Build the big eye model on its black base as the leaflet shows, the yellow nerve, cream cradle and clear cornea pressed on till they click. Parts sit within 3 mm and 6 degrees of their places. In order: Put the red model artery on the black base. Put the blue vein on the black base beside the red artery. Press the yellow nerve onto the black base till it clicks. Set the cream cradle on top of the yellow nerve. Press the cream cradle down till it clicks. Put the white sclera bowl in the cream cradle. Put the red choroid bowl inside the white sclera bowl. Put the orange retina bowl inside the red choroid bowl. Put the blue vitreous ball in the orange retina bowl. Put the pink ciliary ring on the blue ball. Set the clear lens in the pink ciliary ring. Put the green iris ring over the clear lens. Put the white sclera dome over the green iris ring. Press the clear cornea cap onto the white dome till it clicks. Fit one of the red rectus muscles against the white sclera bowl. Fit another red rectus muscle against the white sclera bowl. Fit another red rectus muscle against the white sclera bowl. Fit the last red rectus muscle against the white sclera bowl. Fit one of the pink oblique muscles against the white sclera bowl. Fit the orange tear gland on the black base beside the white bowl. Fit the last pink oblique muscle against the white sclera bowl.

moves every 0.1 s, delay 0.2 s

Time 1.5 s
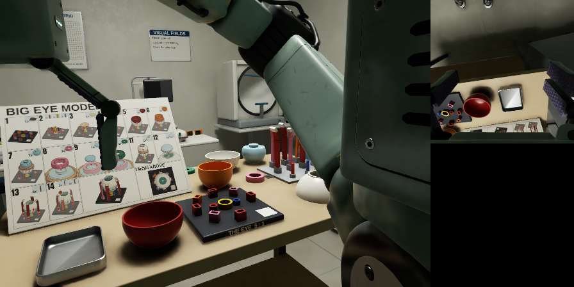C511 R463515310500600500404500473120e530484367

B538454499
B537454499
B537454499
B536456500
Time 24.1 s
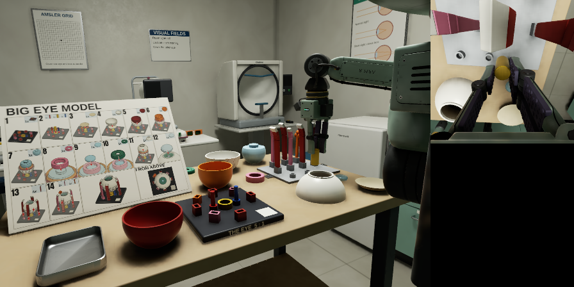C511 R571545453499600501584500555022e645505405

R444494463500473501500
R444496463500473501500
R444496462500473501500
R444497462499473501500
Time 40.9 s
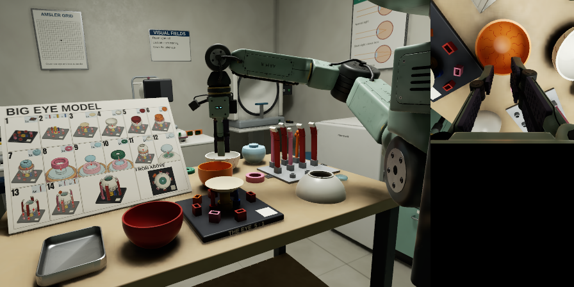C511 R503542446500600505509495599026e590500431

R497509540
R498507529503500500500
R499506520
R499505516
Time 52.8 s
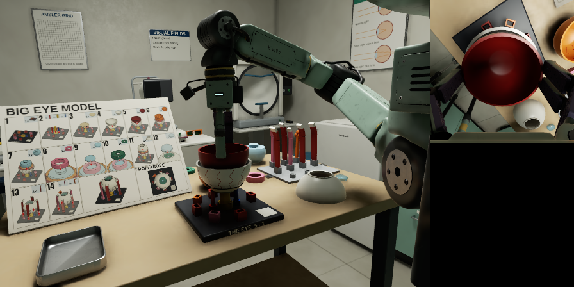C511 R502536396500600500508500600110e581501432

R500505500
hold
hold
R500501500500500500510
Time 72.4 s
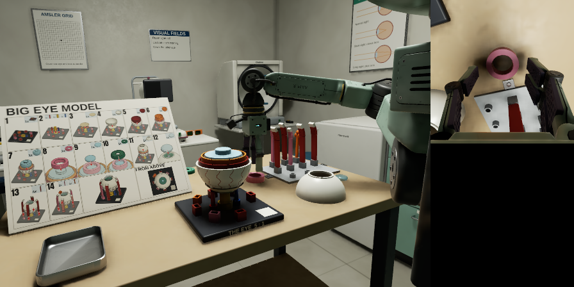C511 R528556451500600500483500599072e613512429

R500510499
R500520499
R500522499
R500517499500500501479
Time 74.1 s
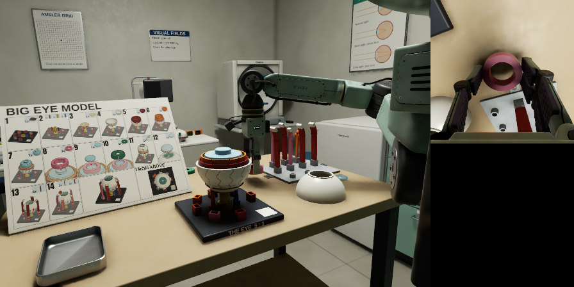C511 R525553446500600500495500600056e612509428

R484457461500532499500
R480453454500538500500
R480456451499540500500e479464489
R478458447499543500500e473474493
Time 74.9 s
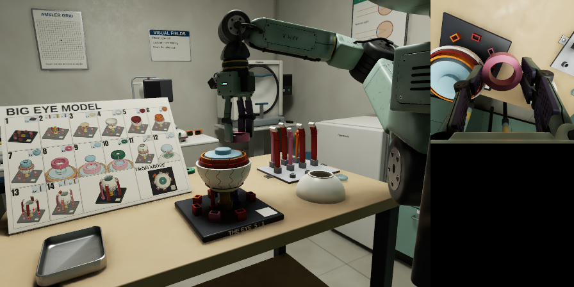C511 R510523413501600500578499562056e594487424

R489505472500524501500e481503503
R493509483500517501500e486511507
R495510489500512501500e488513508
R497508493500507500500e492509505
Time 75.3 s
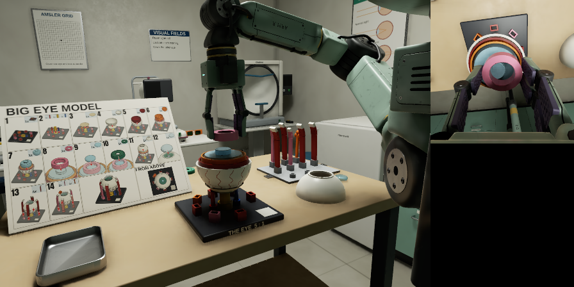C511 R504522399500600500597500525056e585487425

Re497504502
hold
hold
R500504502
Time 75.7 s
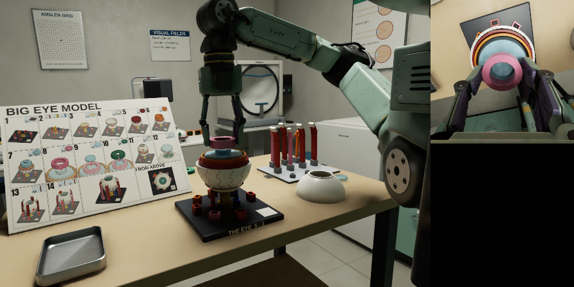C511 R503525396500600500599500517056e583489426

R500509502
R500511502
R500510501
R500506500
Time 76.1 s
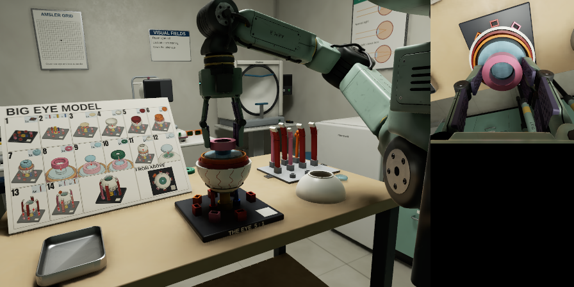C511 R503527397500600500599500517056e584491427

hold
hold
R500500500500500500512
hold
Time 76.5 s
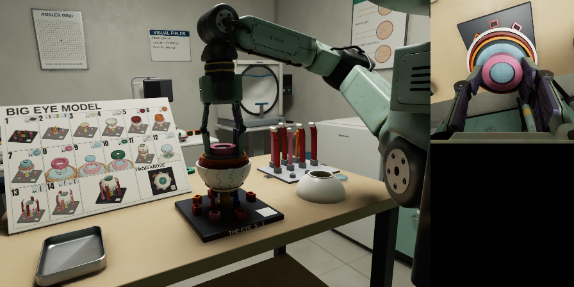C511 R503529397500600500599500517056e584491427

hold
hold
hold
hold
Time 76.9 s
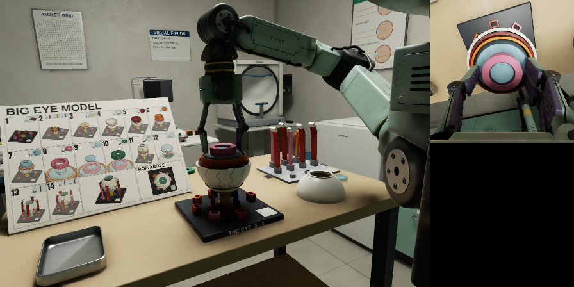C511 R503529397500600500599500517068e584491427

R500490500
R502481501
R505479503
R509485506
R516490510
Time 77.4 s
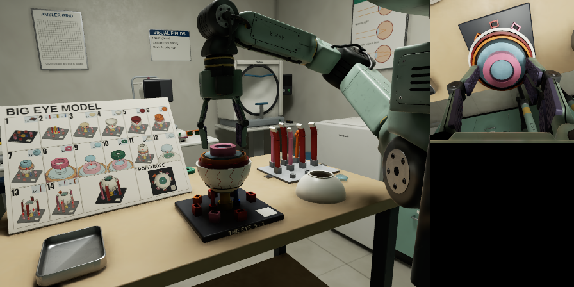C511 R504523397500600500599500517068e585489426

R523493514
R535499521e535514504
R546506527500501500480e546523505
R553514531e560519496
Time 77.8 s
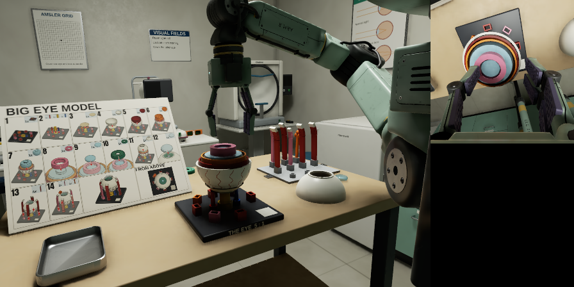C511 R513520402500600500599500517068e594491426

R555519532e566514486
R555523531e567511478
R555525531e564510472
R554526531e561506465
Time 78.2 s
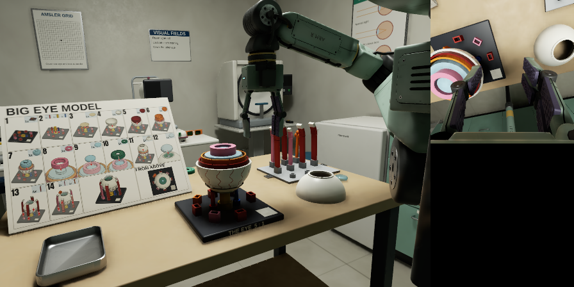C511 R532526413499600500599501516054e620498421

R553525531e554506463
R554526530e548511464
R553527530e542511464
R552528530500499499500e536504461
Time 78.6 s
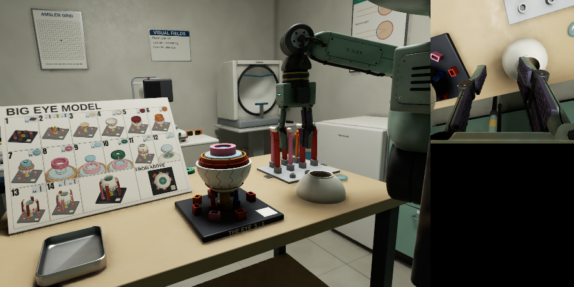C511 R555537425499600500599501516048e642502406

R553527530e531505463
R546524526
R539522522501500500500
R528517517
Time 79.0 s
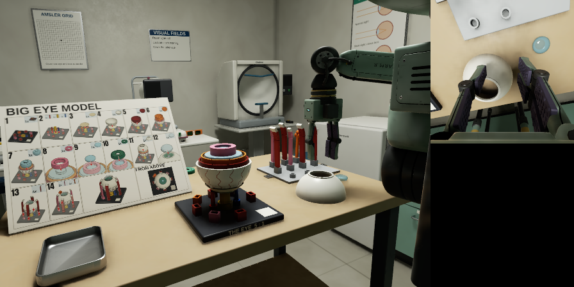C511 R577548436500600499599500517048e655506392

R519512511
R514509509e504498492
R512509508e502489490
R508505505e501489492
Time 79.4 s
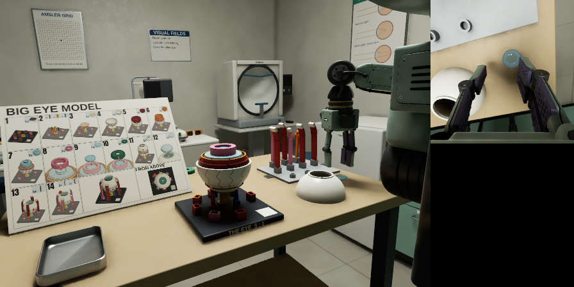C511 R588555442499600500598501517048e659511387

hold
hold
hold
hold
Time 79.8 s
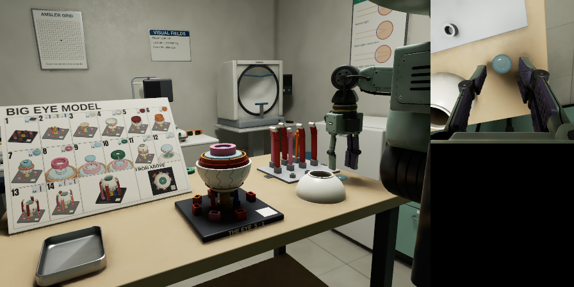C511 R591557443500600500599500517048e659508385

R499509500
R499517499
R500519499
R500514499500500500482
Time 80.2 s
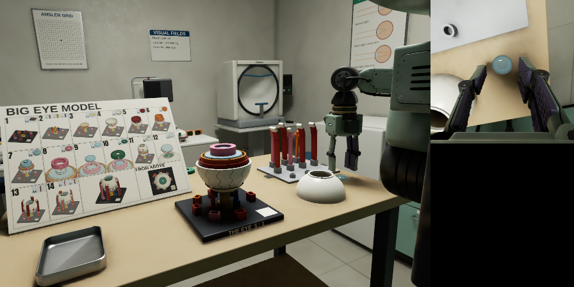C511 R591560443500600500599500517048e659509385

R500508500
R500503500
hold
R500500500
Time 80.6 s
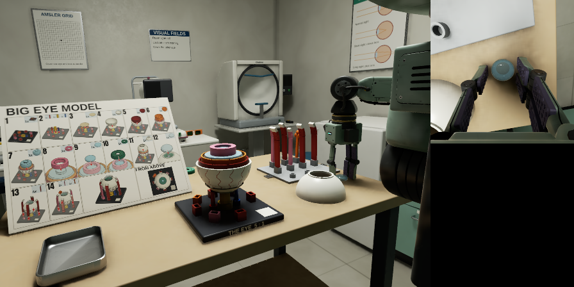C511 R591564443500600500599500517033e660511385

hold
R500499500
R498491499500500500496
R496483498500501500500
R493480496
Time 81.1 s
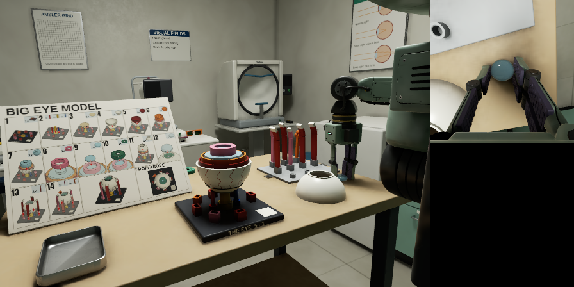C511 R591563443500600500599500517033e660511385

R490482494500502500500
R482480489500503500500
R473475485500505500500
R462471478500507499500
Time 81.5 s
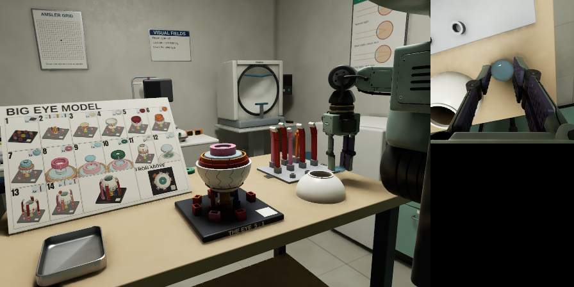C511 R586555440500600501599500514033e658505386

R453468473499508500500
R448469470499509500500e472479525
R446470469499509501500e469487531
R446472469499509501500e464490534
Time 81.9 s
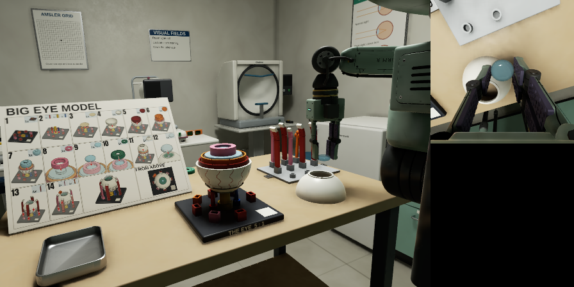C511 R565540429501600501600499502033e648494393

R446472469499509501500e458489534
R444472468500510500500e452490536
R445473469500510500500e447491534
R445475468500509501500e442492532
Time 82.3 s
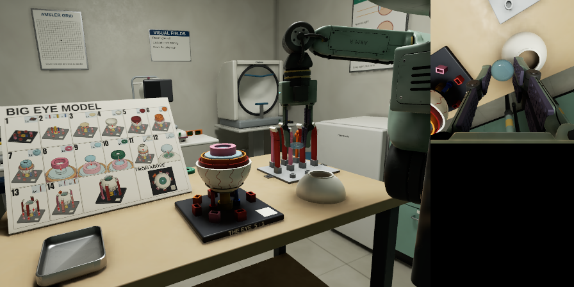C511 R542529417501600501599499488033e632489408

R444476467499509501500e437494529
R447481470499509501500e437496523
R453486473500509501500e443496515
R464493480500507501500e456500511
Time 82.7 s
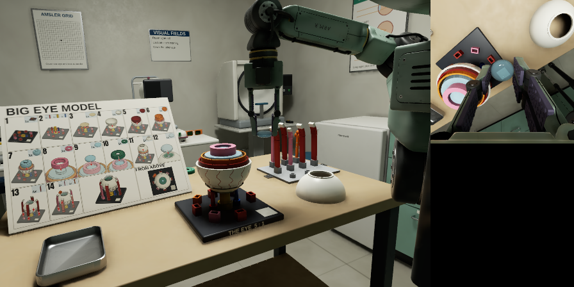C511 R520520405501600500597499476033e607486420

R473498485500505501500e466504509
R479503489500503501500e475503505
R479506488500503500500e478498501
R480508489500503500500e480497499
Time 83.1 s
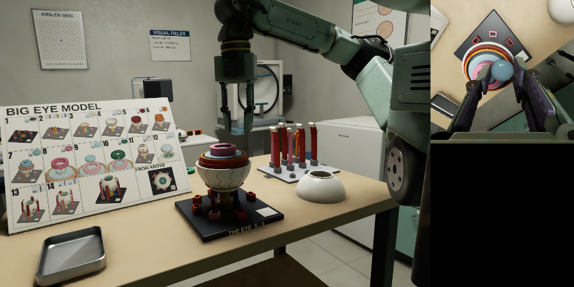C511 R510519400500600500595500469033e592486424

R482509490500503500500e481503503
R490507494e488505504
R496503498500501501500e496503502
Re500502501
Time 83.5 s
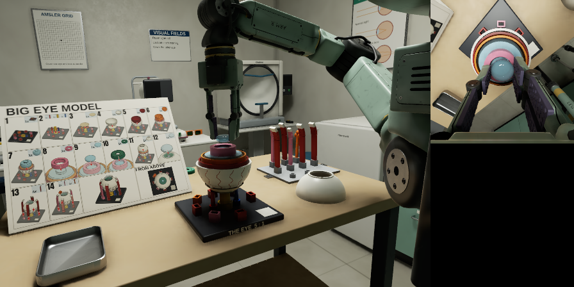C511 R502522396501600500594499466033e584486425

hold
hold
R501504500
R501507501
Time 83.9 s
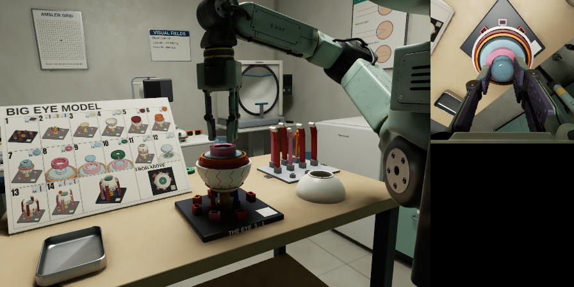C511 R502522396500600500594500465033e584487425

R501508501
R500506500
hold
R500501500
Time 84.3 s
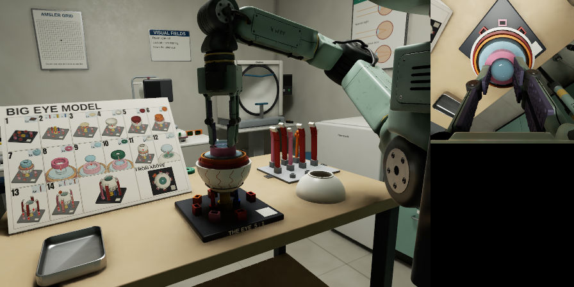C511 R503525397500600500594500465033e585488426

hold
hold
R500500500500500499513
hold
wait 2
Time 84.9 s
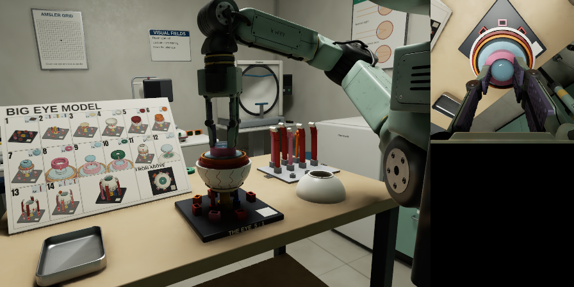C511 R503525397501600500594499465037e584488426

hold
hold
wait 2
R500491501
R499482503
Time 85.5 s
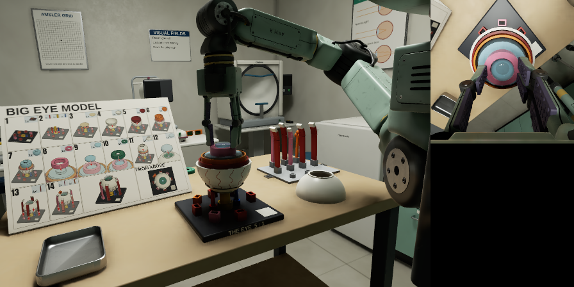C511 R503525397501600500594499465046e584488426

R498481506
R497487512
R495494521
R491500531500501501522
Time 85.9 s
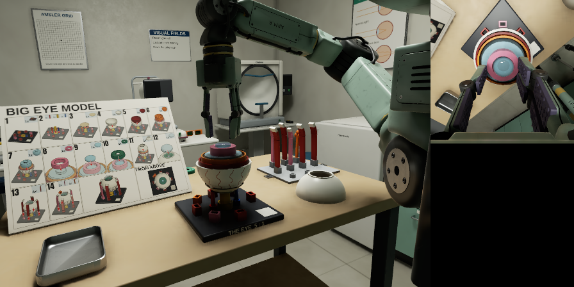C511 R502519398501600500594499466046e584486424

R487509542e495514508
R484517552500501500500
R481524558500501500500
R480527559500501500500
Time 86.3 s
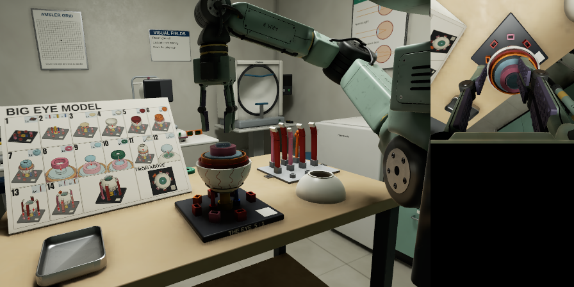C511 R499521413500600500594500465052e582490427

R479529559500501501500
R478530557
R477531557501501501500
R475531555
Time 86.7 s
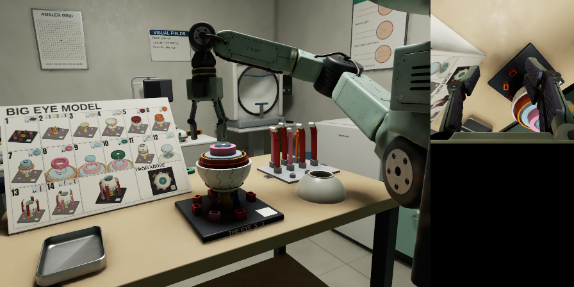C511 R490533440500600498593499463068e576498430

R473532554
R472532552502499500500
R473530546502498500500
R476526539
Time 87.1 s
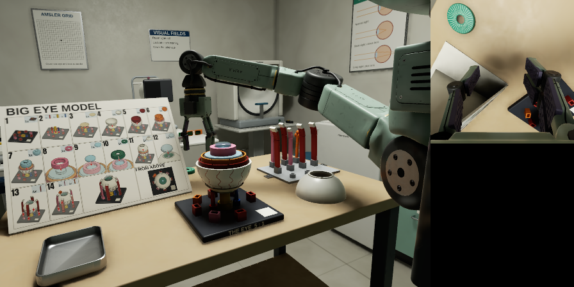C511 R481546462501600498593498463068e562506431

R482520528502499501500
R488514519503499501500
R491511515
R492510513
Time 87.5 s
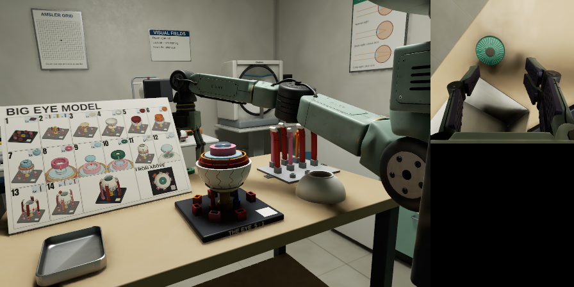C511 R474554474501600498594499465068e549511429

R495506508
hold
hold
hold
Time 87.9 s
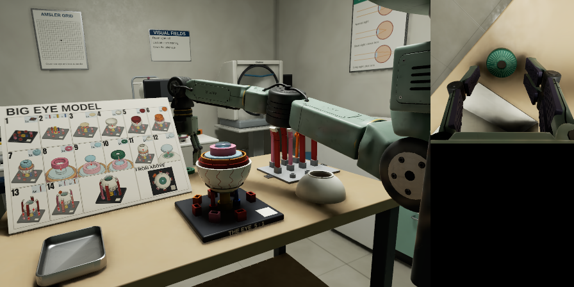C511 R472558478501600500594499465068e544512427

R499509500
R499517500
R500520500
R501515500500500500481
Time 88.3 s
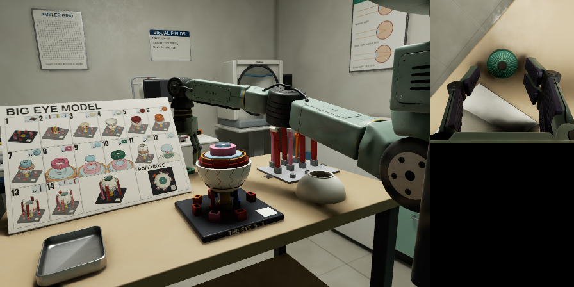C511 R472561478500600500594500465068e545514428

R500508500
hold
hold
hold
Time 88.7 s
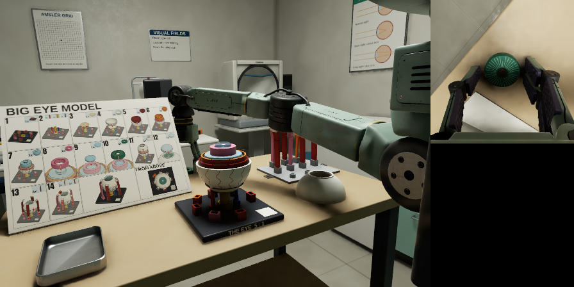C511 R472565478500600500594500465055e546516429

hold
R500499499
R501493499500500500494
R502486498
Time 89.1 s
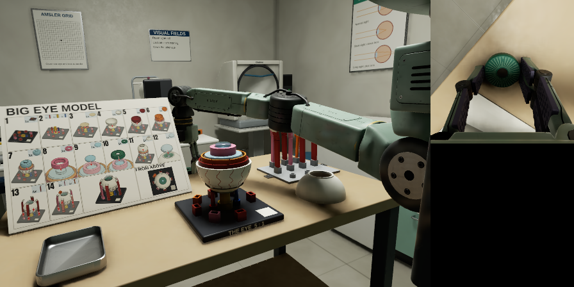C511 R472565478500600500594500465053e546516429

R504481494
R506479489
R512473479499500500500
R518468469e534486507
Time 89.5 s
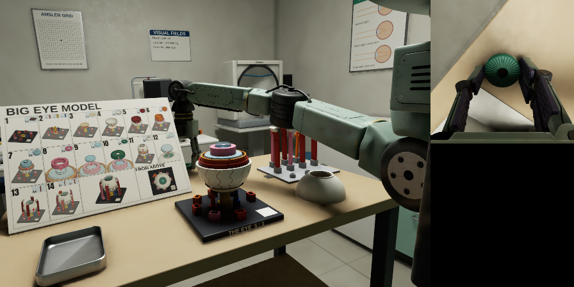C511 R473558476500600501594500465053e549512429

R523464460499501501500
R526464453498501500500
R526465448
R524467445
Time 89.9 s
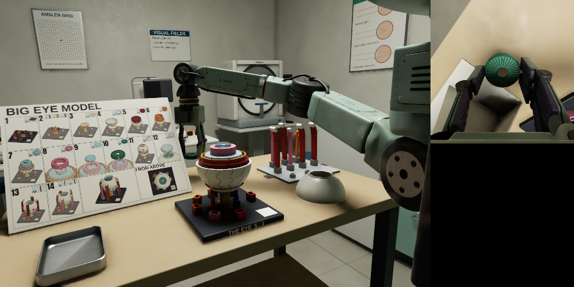C511 R481544460499600501593501465053e564505432

R522469445
R521469444498500500500
R521470443
R521471443e514484494
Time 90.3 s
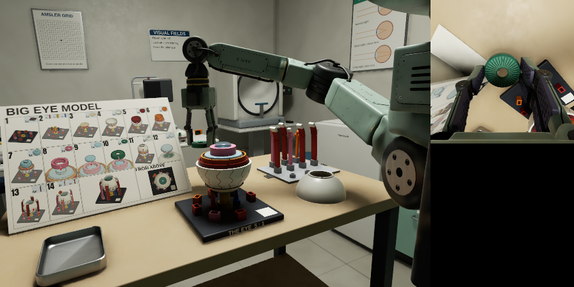C511 R489531438499600500593501465053e576497430

R521473443499499499500
R520475444
R519482447
R516489452
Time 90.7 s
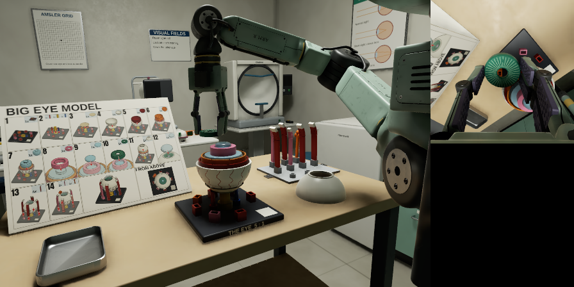C511 R497520414499600500594501465053e582489427

R512499465499500499500e502495497
R507505476500500499500
R504510485
R502510490
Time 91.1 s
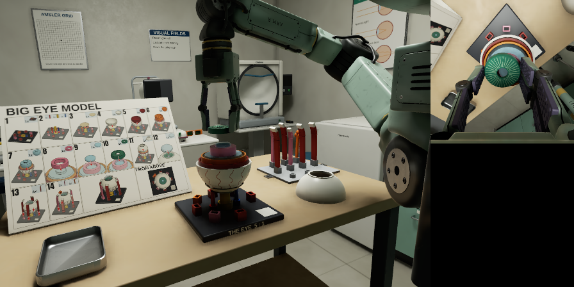C511 R502519398500600500594500465053e584486425

R501507495
hold
hold
hold
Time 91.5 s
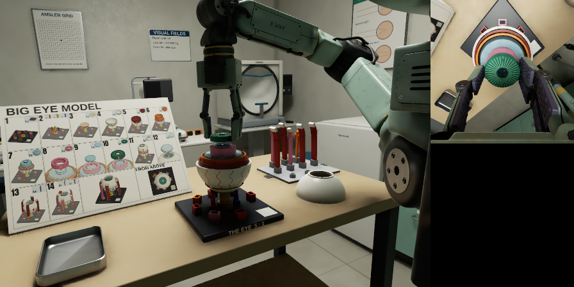C511 R502522396500600500594500465053e584486425

R501504500
R501508501501499500500
R501509501
R500507501
R500504500
